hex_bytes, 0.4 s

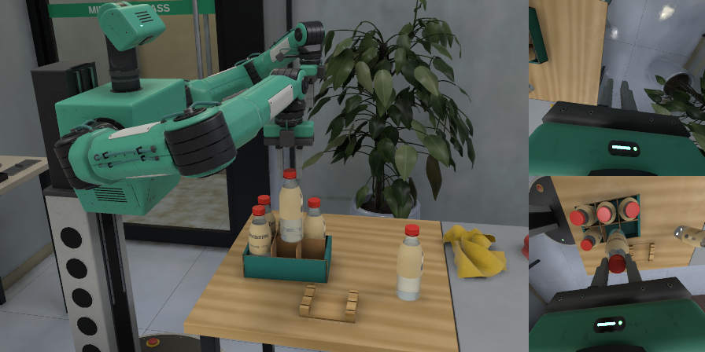R 44 435 1172, 1 100 -1, 99 -1 -17, 30. L 128 373 1622, 0 100 0, 22 0 98, 15. Base. Camera 1493, -1 35 94, 100 4 0

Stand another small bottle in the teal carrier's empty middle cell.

86C74580C800800800C7F800800800800800800DD7800800800
